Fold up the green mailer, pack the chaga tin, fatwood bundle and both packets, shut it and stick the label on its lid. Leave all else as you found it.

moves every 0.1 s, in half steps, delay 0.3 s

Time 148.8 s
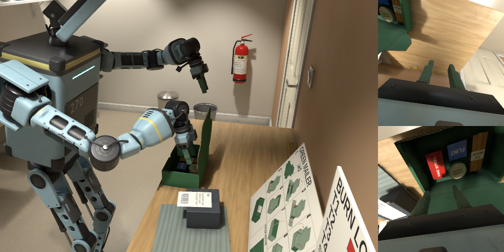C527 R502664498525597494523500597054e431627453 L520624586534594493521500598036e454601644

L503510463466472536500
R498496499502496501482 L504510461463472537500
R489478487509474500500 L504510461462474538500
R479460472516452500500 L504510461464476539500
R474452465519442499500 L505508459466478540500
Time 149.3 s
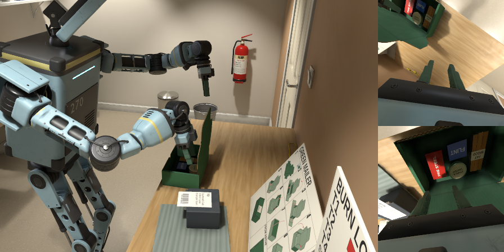C527 R502664498525597494523500597054e431627453 L520627575508595470488531594036e458604635

R471450465520440497500 L507508460465478542500
R473450466519442495500 L507506463464480544500
R473450466517442494500 L506506465464480546500
R475452463513442489500 L507504463466480547500
R484456459511444485500 L507502463466482547500
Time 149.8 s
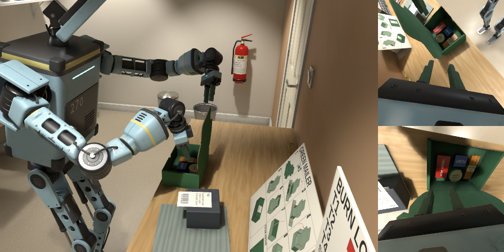C527 R496654492523596518481486597036e426626438 L522629564485577438452549573036e461610626

R509466457507444483500 L507500463467482550500
R532474456505442482500 L509500464468482553500
R543478458502442480500 L509496464469482554500
R545478457497444477500 L506492462471482555500
R544482459494446478500 L502484460472484553500
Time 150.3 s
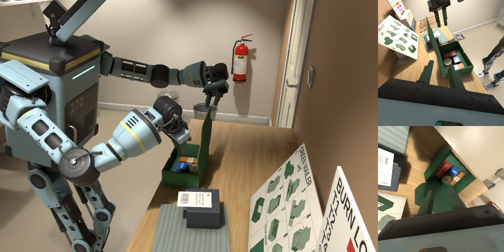C527 R492642481517590541432481571036e420622427 L523630554471542414419538545036e463614614

R541490464494452483500 L498482462476486546500
R526496478496472491500 L498488476487492527500
R508500493498492496500
hold
hold
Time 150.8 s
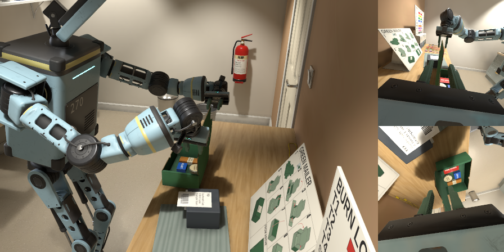C527 R504637469510588547404496527036e427612430 L524627543475503403403501525036e461622606

hold
R500500500
R501510505 L497500489
R504530516 L489500471e492516502
R508546523 L484500456e490522501
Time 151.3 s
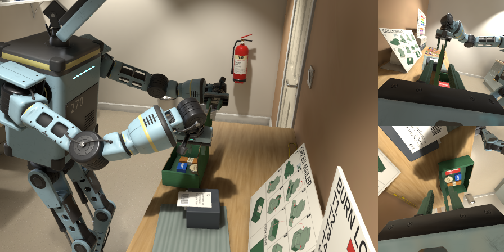C527 R506637469509588546403498523036e428611431 L524627542476500403403498524036e461623606

R509550524499500497500 L482500455e489520496
R505536519499500497464 L488496465498500499464
R502516508 L494500483
hold
hold
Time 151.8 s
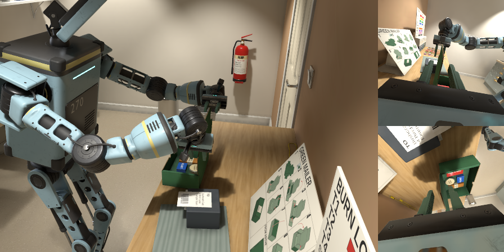C527 R507647473510588546403499523036e428615433 L521627533476500403403499524036e459627606

hold
hold
R499498502 L496500502498498487500
R497498501500500496500 L487500506493498468500
R495500501499500493500 L475504507488498445500
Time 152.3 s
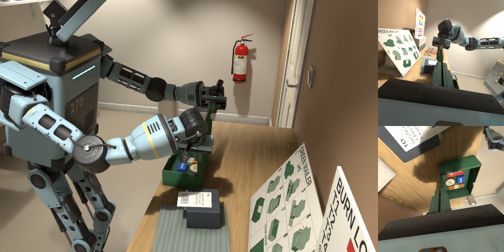C527 R507648474510588546403499523002e428616434 L520627531476500403403499524002e459628605

R491500500498500492500 L466510508482498418500
R490500501499500490500 L459516511479498400500
R489500503499500490500 L461522512476498392500
R489500503499500490500 L466528511476498389500e467538513
R487500502499500490500 L472534509476498389500e470534508
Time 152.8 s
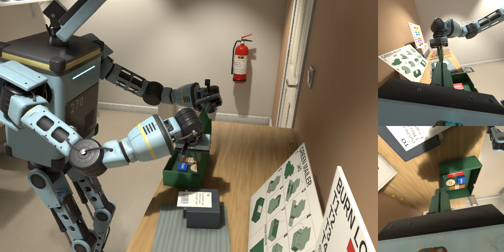C527 R506648474516588544403505523002e426618432 L514628533476500403415548521002e454634608

R487500502497498489500 L480536507475496391500e472530500
R490502501497498489500 L488536505475496391500e478526494
R490502501499498490500 L495534504475496394500
R490506501499500490500 L502534501475496398500
R490504501499500490500 L507528499475496398500
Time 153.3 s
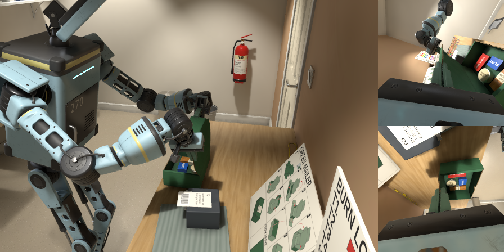C527 R503648475525587542404516523002e421622427 L505637535475500403499600500002e446645611

R490504501497498489500 L510524499475496398500
R491504500498498492500 L512520500479496412500
L509510500487498451500
L503500502495498488524
R499504497500500500500 L499496511501498510500
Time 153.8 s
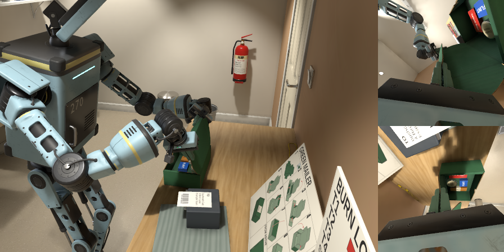C527 R501648476534585540406527523002e416625424 L506645535476501403580556481002e444648606

R498502499 L499496522503500520530
L505500540
L511502553505500499500
L512506548521502480500
L507504536534506464500
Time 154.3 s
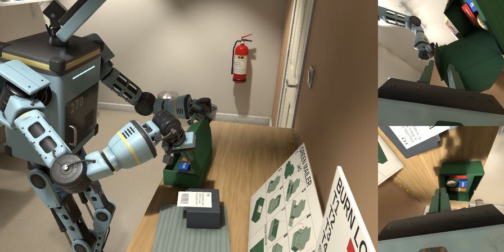C527 R500649476535585540407527523002e415625423 L506645538476500403583552480036e444648606

L506496529540508458500
L507488525541508457500
L506482522538506457500
L505478519538506457500
L505476515540506458500
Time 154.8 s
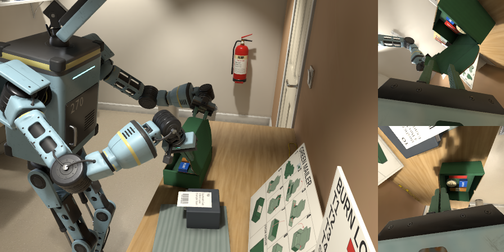C527 R500649476534585540407527523002e415625423 L509645550477531408594533487036e447642615

L508472514538506457500
R500500500 L510472515538506457500
L512478511540506458500
L520496502540506458500
L522508494532506463500
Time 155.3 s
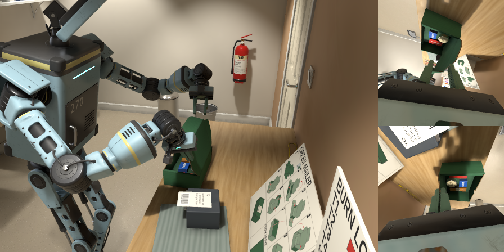C527 R500649476535585540407527523002e415625423 L511639555493569428599496487036e451633623

L514506496518504480500
L504500500506502494500
hold
L500500500
L503506495
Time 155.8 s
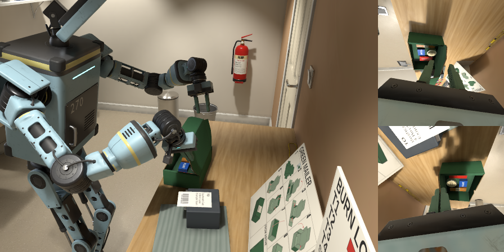C527 R500649476534585540407527523002e415625423 L516638555512585449593473477036e454627625

L512524484498502499500
L518540473498504499500
L521546468501506498500
L520540472501504498464
L511522485
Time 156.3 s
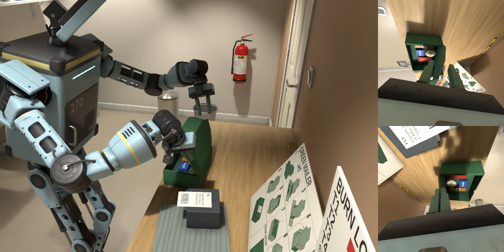C527 R500649476534585540407527523002e415625423 L517641553512585448593472476036e454628624

hold
hold
hold
hold
R499502502501506498500 L500500500498496499500
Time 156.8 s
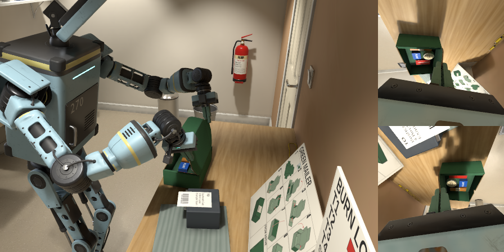C527 R500649476534585540406527523002e415625423 L520648549511585448592472474002e455629619

R494504503506528497500e480510486 L495502501493478501500
R487506506510548494500 L486504501487458502500
R482508511515562495500 L477506501482442504500
R479510516519572495500 L471506498480432507500
R482512520521576496500 L472508493477426508500
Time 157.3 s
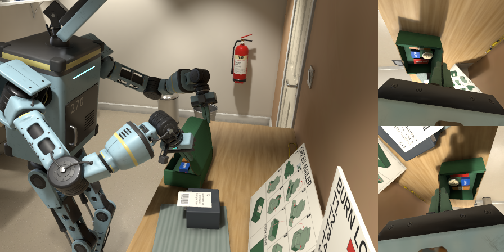C527 R500649476542583537411528537002e413626422 L520649549517583447595472486002e454631620

R484512523523578497500 L474510490477424508500
R488510525524578495500 L477508484477422508500e456556464
R491508527524578495500 L480508482477424508500e459554442
R496508528524576495500 L483508481477424508500e466548430
R499508527522572494500 L486508480475428507500
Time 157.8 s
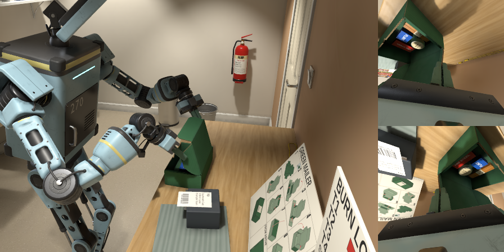C527 R494651481566574514459519589002e406638425 L512651547548575454582480554002e441645623

R498512524519564490500 L487510483477436501500
R495516520514554483500 L486514488479446493500
R488524514508534474500 L483522497480466482500
R480530507498516467500 L480528507483484470500
R477536503493506464500 L477534512486492464500e419532548
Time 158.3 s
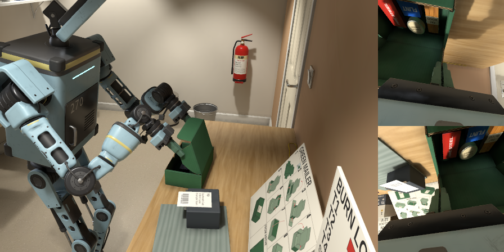C527 R493652489572567481524501597002e409650446 L507652541570568478531498595002e431658605

R477538501490504462500 L479534513488496461500
R479540500490504462500 L482536511488498461500
R483540497491504463500 L487536511487498463500
R486538497491504463500e463512493 L490534510487498463500
R489534496492502470500 L493530508490498469500
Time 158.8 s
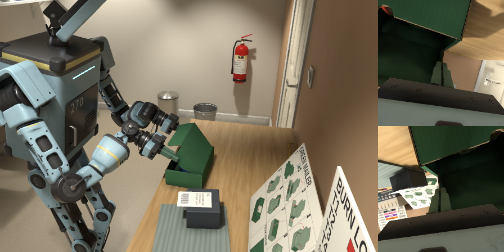C527 R488660492588538471533495594002e397659448 L501660542590538478522505598002e411667611

R494520494497502485500 L497518505495498485500
R499510495 L500508504
hold
hold
L502502508497498501512e505500507
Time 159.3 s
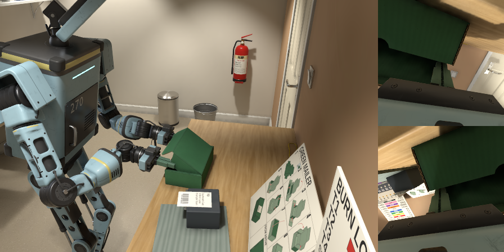C527 R485667493595512470531493595002e389662447 L499667542596512476523506597002e394670612

L499502513e499498513
L467500518
L437498526
L449498549
L479494573501502498536
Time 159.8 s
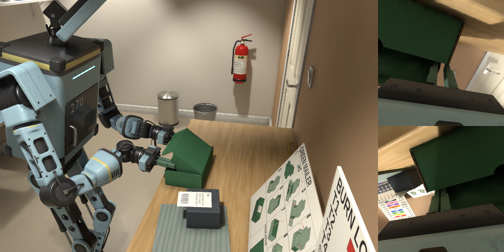C527 R485667493595512470531492595002e389662447 L498667544596512477523507597015e394670613

L494484587503508495500e491466601
L493470577505518491500
L494458543511528485500
L499450506516536479500
R512506447497518501500 L505446471522538478500
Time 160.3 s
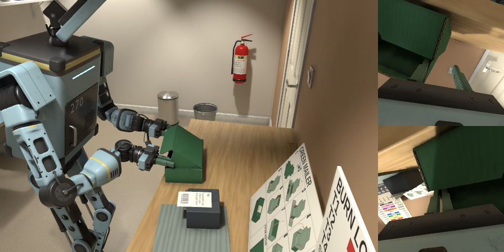C527 R484667497596512475526492596007e388662447 L488665557594511469531506595059e385666629

L506446448527538481500
L500456427532540488500e620438532
L501462425537538491500e624438513
L501468429541534496500e620434499
L500480436543530501500e613432488
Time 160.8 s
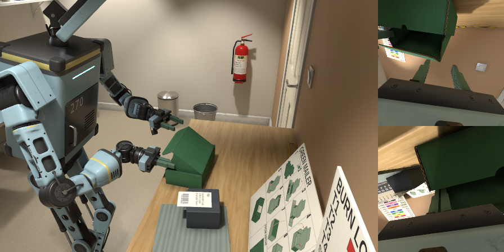C527 R485667492595511470531492595002e389662446 L488651549579506439561481577052e403652649

L501482438544530504500e604434474
L498492439546530508500e595444458
L496496438550530513500e590454439
L494502437553532516500e584464417
L489508430561538523500e590454390
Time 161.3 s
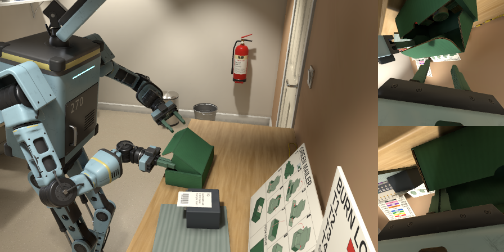C527 R485667492594511469532493595002e389662447 L488645530558534425580457542052e434635647

L484516427567540529500
L485526429562540528500
L486540439552534525500
L490538465531520515500
L495530488510506506500
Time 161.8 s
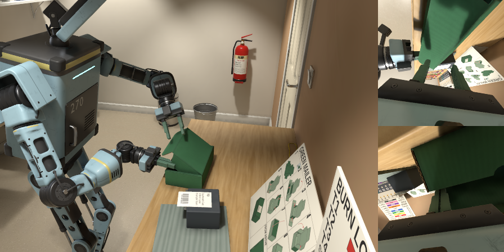C527 R485667492594511469532493595002e389662447 L486647512522580444593466489052e458622621

R500504500 L499518502
hold
hold
hold
R499504495501500503513
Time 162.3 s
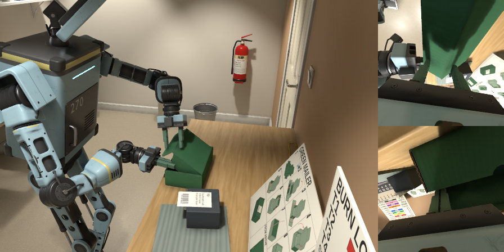C527 R485667492594511469532493595002e389662447 L484655506507591459594480472052e464617603

R492504493
R461502503
R433496513
R433498485e456502473
R455496454500498500485e464486443
R505496459498476508500e490462421
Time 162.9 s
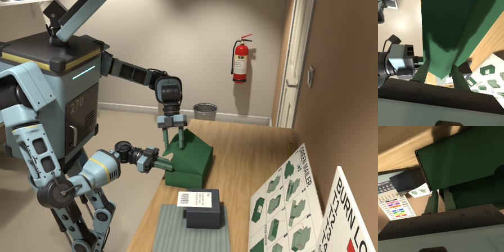C527 R482667492594512469532493595015e386662446 L484655506508591459594480472052e464617603

R549494482494454515500e517442409
R569490491492444518500e535424407
R567496495494442519500e540418414
R561502502496450516500e542428439
R552512509497460514500
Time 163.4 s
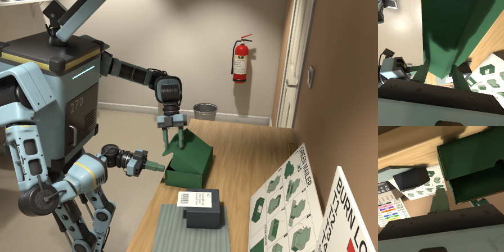C527 R477666486597517486515496599000e381656429 L484654506508591459594479472052e464617603

R533516507498476508500
R511520501
R500524500 L500502500
R500520500
R500518500
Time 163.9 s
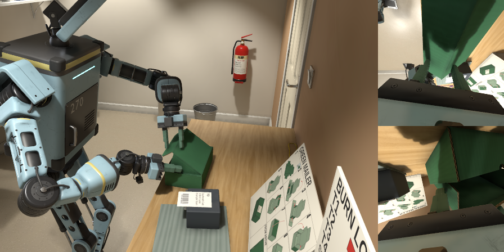C527 R491668486592531523475500597000e391640416 L484655506508591459594479472052e464617603

hold
hold
R499516502 L503504495494498478500
L505508491488496461500
L508508491490496469500
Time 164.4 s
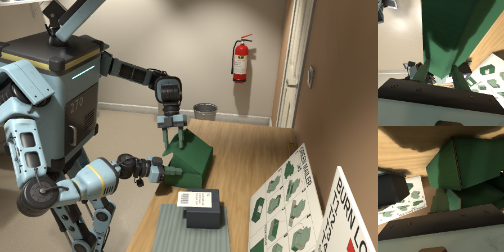C527 R491670486593529524475500597000e389642417 L484655506508591459594479472052e464617603

L513508494496498484500
L517510494499500495500
L522512494501500503500
L522512494503500511500
L522510494503500515500
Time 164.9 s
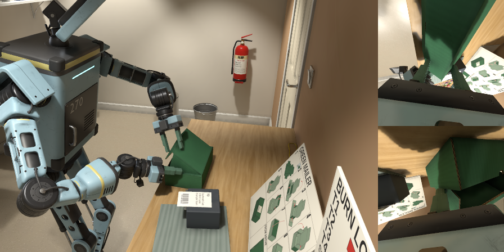C527 R491670486593529524475500597000e389642417 L486657504528584454587458476052e462620606

L515506495501500510500
L508502498501500503500
hold
hold
L497512501499500493497
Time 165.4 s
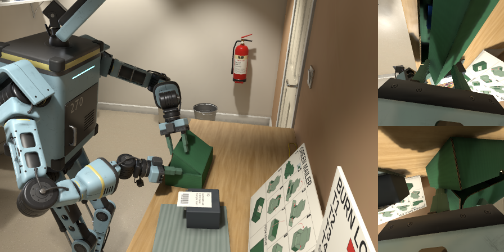C527 R491670486593529524475500597000e389642417 L490659503520587455591466475052e463620603

L493524501498500487500
L487526502496500484496
L486520504496500484500
L487512502496500491500
L493504501
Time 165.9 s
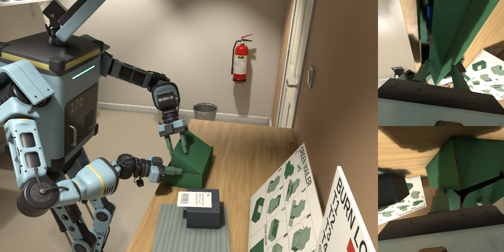C527 R491670486593529524475500597000e389642417 L489661503524586455589461475050e462621604

hold
hold
hold
hold
L492508502501502503494
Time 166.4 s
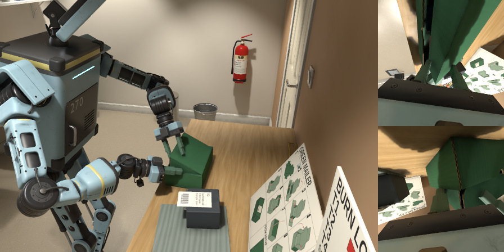C527 R491670486593529524475500597000e389642417 L487663503532582452585453477047e460624606

L485512503
L485514503502500508500
L487516502504500514503
L484522504504500514500
L476532505503500511500
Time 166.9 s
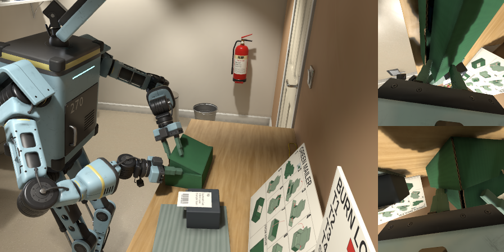C527 R491670486593529524475500597000e389642417 L486664504531582452585454476043e460624607

L479540504505500512500
L486540504505500515500
L495526501503500511500
hold
hold
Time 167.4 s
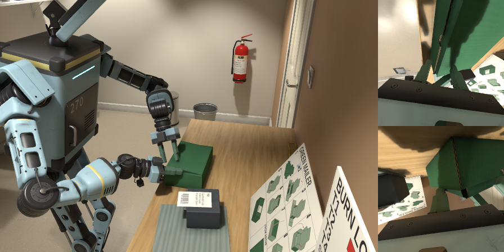C527 R491670486593529524475500597000e389642417 L481671505522587455590464475046e459627606

R500500500 L500494500
R497484498497500505534 L503480502502498501483
R485468482483498502500 L511460513501488503500
R472464464469494498500 L519448527501476507500e510472515
R471480454455492498500 L528462536502462513500e507476516
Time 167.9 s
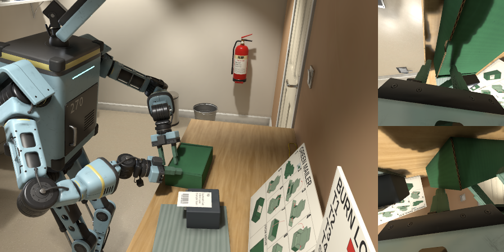C527 R491670486592530524475500597000e389642417 L479674505517588456592469474046e459628606

R479494449445492496500 L538478542504452516500
R484500447441490494500 L543490545504446516500
R486498448440490496500e494454471 L544490544504444516500
R484498447442490497500e493456473 L542488543504446516500
R482496446443490495500e486462476 L540488543504446516500
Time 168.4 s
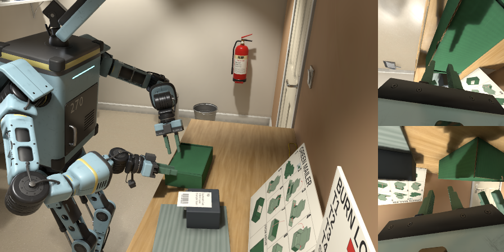C527 R485664476592535518470532590034e388630407 L486664513521591463597477501029e461623609

R482500446440490496500 L541490544504446516500
R484496447440490496500 L541486544503446515500
R484496447442490497500 L540488543503446515500
R484496447443490495500 L540488543504446516500
R490498448446492494500 L540488543504446516500
